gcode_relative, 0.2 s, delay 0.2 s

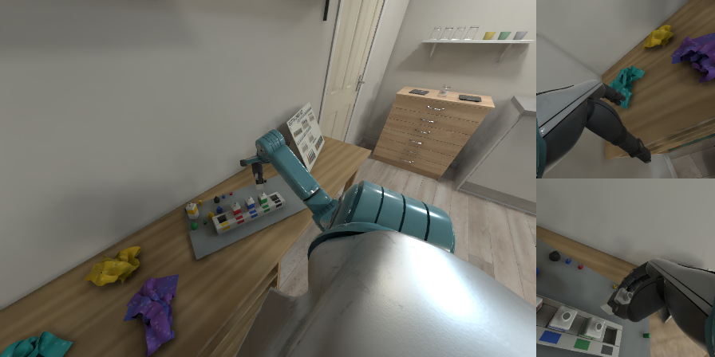R 434 -555 929, 0 0 -100, 73 -69 0, 25, tips 15 26 124, 24 67 125, 6 66 125. L 374 179 914, -6 0 -100, -100 0 6, 96, tips 15 12 123, 21 -106 124, 4 -106 125. Base. Head -60 38. Camera 114 -75 1370, 39 -68 -61, -87 -50 0

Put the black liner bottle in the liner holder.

T1 G91 G1 X-21.5 Y-7.0 Z-17.8 A0.2 B-0.1 C5.1 S10.7
